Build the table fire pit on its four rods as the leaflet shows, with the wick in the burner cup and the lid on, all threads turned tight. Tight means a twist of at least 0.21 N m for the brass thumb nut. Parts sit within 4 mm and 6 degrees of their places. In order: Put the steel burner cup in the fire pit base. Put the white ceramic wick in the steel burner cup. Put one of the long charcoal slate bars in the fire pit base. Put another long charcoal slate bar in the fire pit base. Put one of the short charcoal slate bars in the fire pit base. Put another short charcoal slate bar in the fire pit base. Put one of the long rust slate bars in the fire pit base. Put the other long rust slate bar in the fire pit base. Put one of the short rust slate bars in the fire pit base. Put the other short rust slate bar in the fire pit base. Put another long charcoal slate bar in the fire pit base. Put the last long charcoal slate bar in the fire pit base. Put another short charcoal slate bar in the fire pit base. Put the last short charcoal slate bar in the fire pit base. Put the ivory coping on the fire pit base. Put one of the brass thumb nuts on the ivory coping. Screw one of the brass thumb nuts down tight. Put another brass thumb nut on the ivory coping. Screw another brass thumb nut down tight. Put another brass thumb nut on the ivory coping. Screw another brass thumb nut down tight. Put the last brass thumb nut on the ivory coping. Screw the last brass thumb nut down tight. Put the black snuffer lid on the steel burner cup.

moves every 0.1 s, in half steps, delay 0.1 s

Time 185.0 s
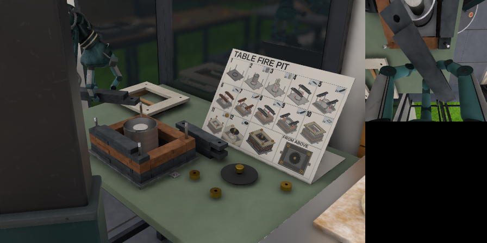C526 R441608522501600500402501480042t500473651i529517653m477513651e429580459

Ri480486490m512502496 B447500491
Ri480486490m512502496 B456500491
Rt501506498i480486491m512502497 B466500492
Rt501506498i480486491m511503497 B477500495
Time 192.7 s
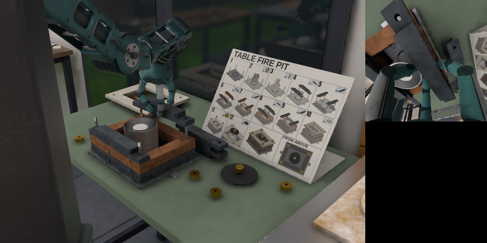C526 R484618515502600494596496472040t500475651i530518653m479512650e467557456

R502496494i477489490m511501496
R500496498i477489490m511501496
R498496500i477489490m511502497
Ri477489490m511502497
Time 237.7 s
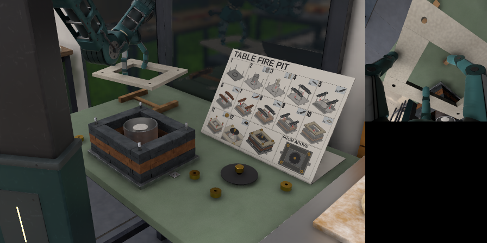C526 R452608590494600503583507445111t500426652i551529654m449529654e444572520

B496501500
B495501498
B495501497
Rt500499499 B495501496
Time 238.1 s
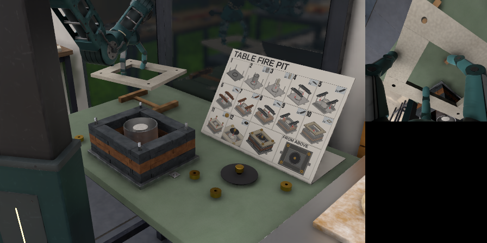C526 R451607588494600504583507445112t500425653i551529654m449529654e444572519

B494501496
B494501496
Rt500499500 B493501496
Rt500501500 B493501496
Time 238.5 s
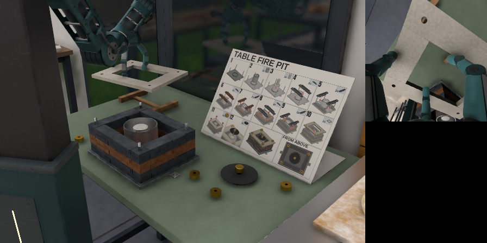C526 R452608587494600503583507444112t500425652i551529654m449529654e444572517

B492501496
B491501496
Rt500501501 B491501495
B491501495
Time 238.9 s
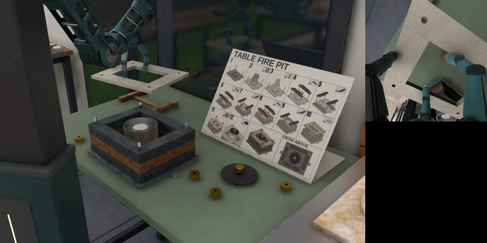C526 R453608582494600503582507443112t500425652i551529654m449529654e444572513

B490501495
B490501496
B490501495
Rt500501500 B489501495
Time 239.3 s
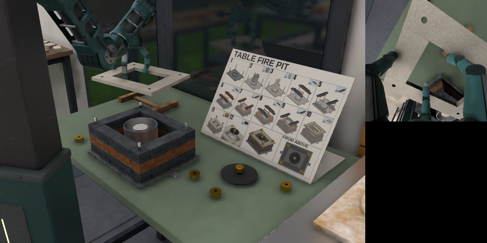C526 R454608578494600503581507442112t500425652i551529654m449529654e444572509

Rt500502500 B489501495
B489501495
B489501495
Rt500502501 B488501494
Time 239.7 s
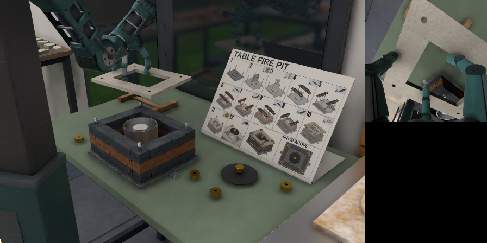C526 R456608573494600504580507440111t500426652i551529654m449529654e444572504

B488501495
B489501495
B489501495
B489501494
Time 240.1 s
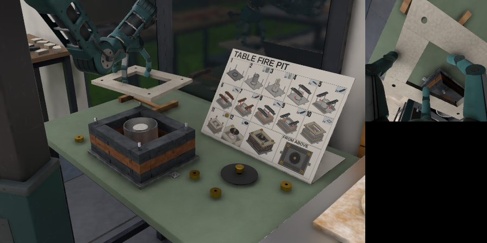C526 R457608567494600504579507439111t500426653i551529654m449529654e444572499

B488501494
B488501495
B489501495
B489501496
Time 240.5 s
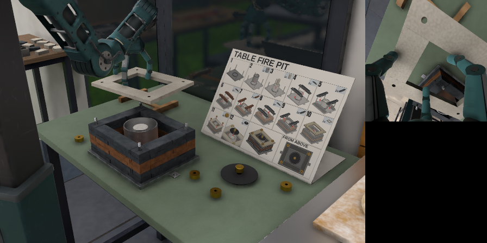C526 R458608562494600504578507437111t500426653i551529654m449529654e444572494

B489501495
B489501495
B490501495
B490501495
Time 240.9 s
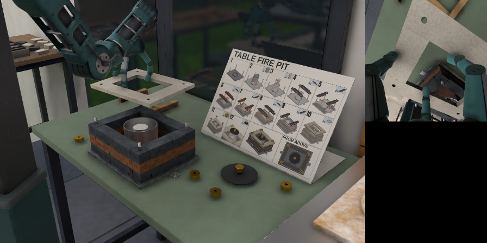C526 R458608557494600504577507436111t500426653i551529654m449529654e443572489

B491501495
Rt500503500 B491501496
B491501496
B491501496
